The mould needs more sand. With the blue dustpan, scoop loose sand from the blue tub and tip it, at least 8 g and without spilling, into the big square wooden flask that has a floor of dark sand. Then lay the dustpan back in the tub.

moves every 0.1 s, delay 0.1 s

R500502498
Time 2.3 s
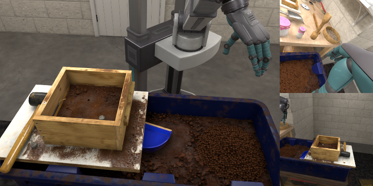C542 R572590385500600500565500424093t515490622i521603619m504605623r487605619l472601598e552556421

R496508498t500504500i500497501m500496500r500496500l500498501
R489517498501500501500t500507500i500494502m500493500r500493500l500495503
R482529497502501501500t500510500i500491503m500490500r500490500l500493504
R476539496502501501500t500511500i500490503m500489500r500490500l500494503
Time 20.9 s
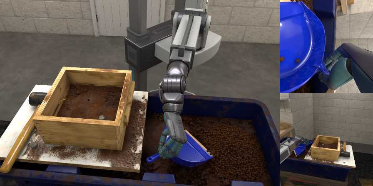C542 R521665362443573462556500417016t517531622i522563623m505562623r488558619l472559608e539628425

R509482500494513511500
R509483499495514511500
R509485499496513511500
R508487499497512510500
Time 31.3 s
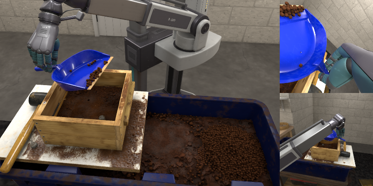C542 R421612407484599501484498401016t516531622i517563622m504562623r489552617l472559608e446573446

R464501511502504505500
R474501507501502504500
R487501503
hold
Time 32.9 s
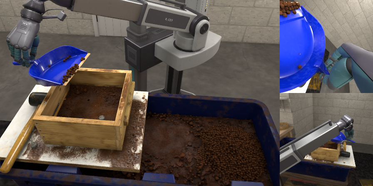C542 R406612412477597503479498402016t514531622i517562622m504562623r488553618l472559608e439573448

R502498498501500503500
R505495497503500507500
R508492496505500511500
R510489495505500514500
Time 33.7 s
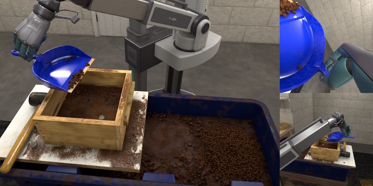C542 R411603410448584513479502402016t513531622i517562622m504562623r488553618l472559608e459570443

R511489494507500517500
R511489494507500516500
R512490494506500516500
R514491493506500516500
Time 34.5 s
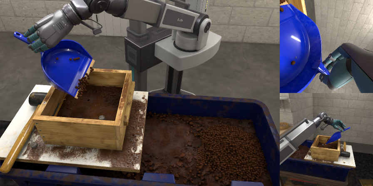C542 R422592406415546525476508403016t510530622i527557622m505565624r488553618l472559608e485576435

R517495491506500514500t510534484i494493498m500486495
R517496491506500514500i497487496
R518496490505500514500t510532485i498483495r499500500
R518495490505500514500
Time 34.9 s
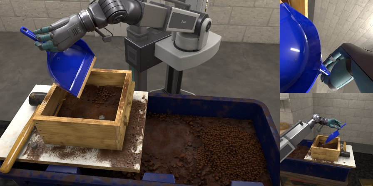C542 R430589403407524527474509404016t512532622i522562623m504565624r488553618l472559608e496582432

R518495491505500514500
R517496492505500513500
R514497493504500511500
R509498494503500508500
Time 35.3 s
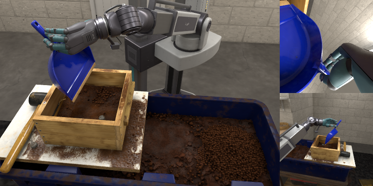C542 R437585400404502528472510404016t513531622i522562623m504564624r487553618l472559608e505588430

R505500495502500504500
hold
Rt507532485i498481494m500488495r501500500
hold
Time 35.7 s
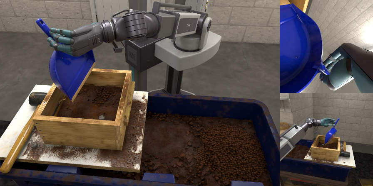C542 R439584399404496528472511405016t513531622i522562623m504564624r487553618l472559608e506589429

R501501499
R508499497500498498500
R516497494499494495500i500479493m502490495
R524495491498491492500
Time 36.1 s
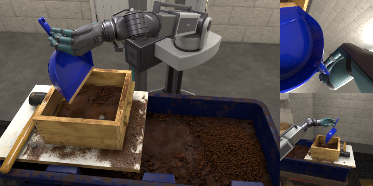C542 R442583399403499526474511404016t515531622i521562623m503563623r488553618l472559608e509587431

R530493489498489490500
R534494488498487489500i496481494
R535496488498486489500
R536501488498486488500
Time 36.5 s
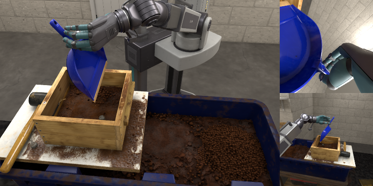C542 R456581394401514508493510401016t515532622i523563623m504564623r488553618l472559608e517579436

R537508487499486488500t506531485i498479493m500489496
R537517486500486489500
R538525486501486489500
R538530487501486489500
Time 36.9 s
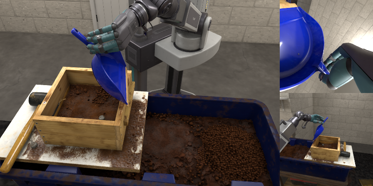C542 R472586389406530487516509402016t517532622i521564623m504563623r488552617l472559608e523578440

R537533487501486489500t503531485i499477492
R536535486502485489500
R534536486503485490500
R532538487503486490500
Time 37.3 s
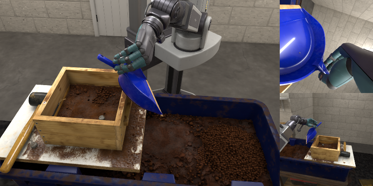C542 R490600383416544469538507408016t517532622i520564623m504562623r488552617l472559608e528586442

R530540488503486490500t502531485
R527542488504485490500
R524545488504485490500
R522546489504485491500
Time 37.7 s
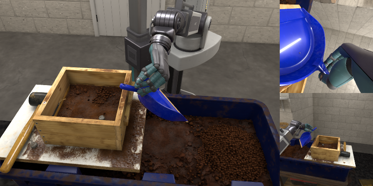C542 R503618378431557455558505419016t516532622i520563623m503563623r488553617l472559608e527596441

R521547490505485492500
R521548491505485492500
R521548493505485492500t502530486
R520548494505486493500
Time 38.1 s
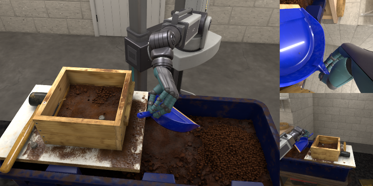C542 R514638374449567446575503434016t516532622i520563623m503563623r488553617l472559608e525610438

R519549494506487493500
R517549495507488493500
R515547496507490494500
R510543497507493494500
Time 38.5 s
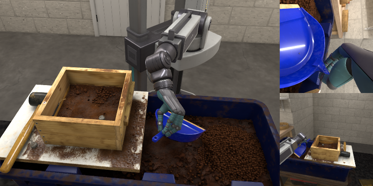C542 R523659373466576444586500449016t516532622i520563623m503563623r488553618l472559608e523624433

R505538497507496495500t501530486
R502534498507499495500
R500530498507500496500
R499523498506500497500
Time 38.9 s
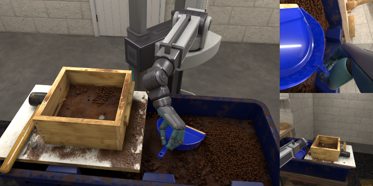C542 R525675372475583450588499453016t515532622i520563623m503563623r488553618l472559608e521634428

R499517499504500497500
R499510499
R500504499501500500500
hold
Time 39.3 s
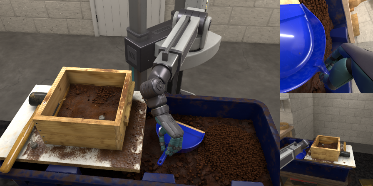C542 R525681372477586454588498453016t514532622i520563623m503563623r488553618l472559608e519637426

hold
hold
hold
hold
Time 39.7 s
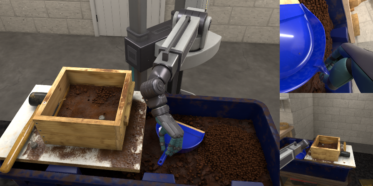C542 R525681373477586454588499453016t514532622i520563623m503563623r488553618l472559608e519636426

hold
hold
hold
hold
hold
hold
hold
Rm501488495
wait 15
Rt502526489i500481494m501490495
Rt501511496i500492498m500496498
Rt500499500i500501500m500501500
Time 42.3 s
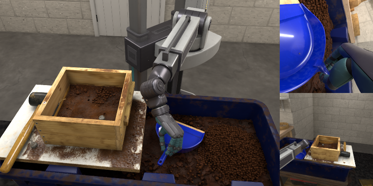C542 R525681372477586454588499453017t514531622i521563623m503563623r488553618l472559608e519636426

Rr500501500l500501500
Rm500501500r500502500l500502500
Rt500500499i500501500m500501500
Rt500499500i500502500m500502500r500503500l500503500
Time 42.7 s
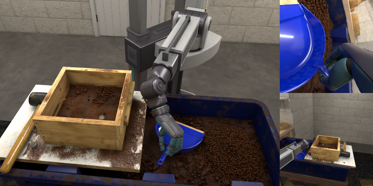C542 R525681372477586454588499453021t514529622i520565623m503565623r488555618l472561608e519636426

Rt500495500i500505500m500504500r500507501l500506500
Rt501496500m500503500r500511501l500508500
Rt501499500i500502500m501501500r500510501l500507500
Rr499507501l500505500
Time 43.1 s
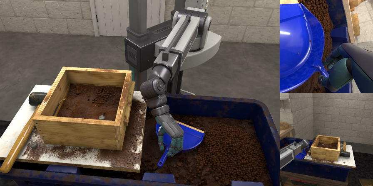C542 R525681372477586454588499453029t515526622i520570623m503568623r488565619l472568608e519636426

R500493499t500498500i501503500m501503499r499507501l500506500
R500483499t501500500i501501500m500501499r500503500l500502500
R500476499t500496500i500504500m500504500r500505500l500504500
R500471499t500499500i500501500m500501500r500501500l501500500
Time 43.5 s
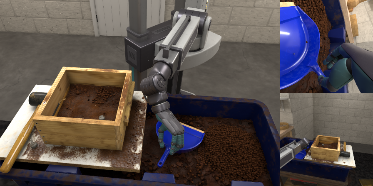C542 R525674373477586454588499453030t515525622i521571623m504570623r488570619l472573608e520631426

R500464500t500496500i500504500m500505500r500504500l500504500
R500458502t500493500i500507500m500507500r500507500l500506499
R502455507t500491500i500508500m500509500r500509500l500508499
R504454512i500505500m500506500
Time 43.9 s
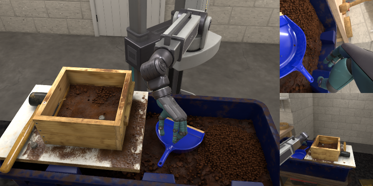C542 R526655374477586454588499453044t515519622i521578623m504577623r487577619l472579607e520615428

R505457516r500503500
R505460518
R504468516
R503478511
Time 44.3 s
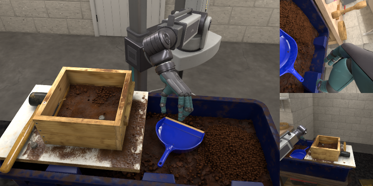C542 R527637382477586454588499453050t515515622i521580623m504580623r487580619l472582606e522601435

R502489505
hold
R500501499
hold
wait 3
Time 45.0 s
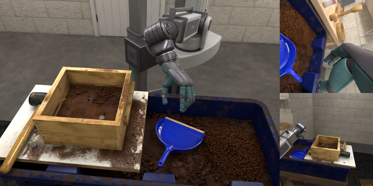C542 R528633384477586454588499453050t515515622i521580623m504580623r487580619l472582606e522598436

hold
hold
hold
hold
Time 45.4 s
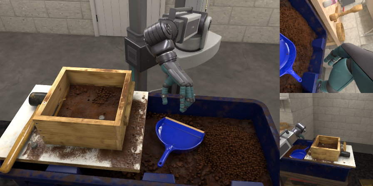C542 R528633384477586454588499453050t515515622i521580623m504580623r487580619l472582606e522598436

hold
hold
hold
hold
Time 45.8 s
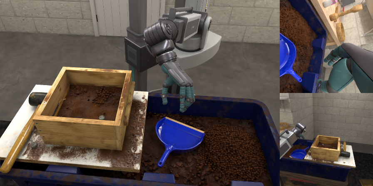C542 R528633384477586454588499453050t515515622i521580623m504580623r487580619l472582606e522598436

hold
hold
hold
hold
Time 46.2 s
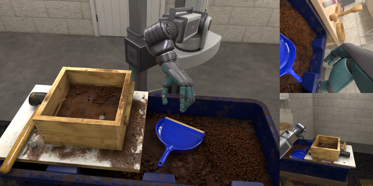C542 R528633384477586454588499453050t515515622i521580623m504580623r487580619l472582606e522598436

done
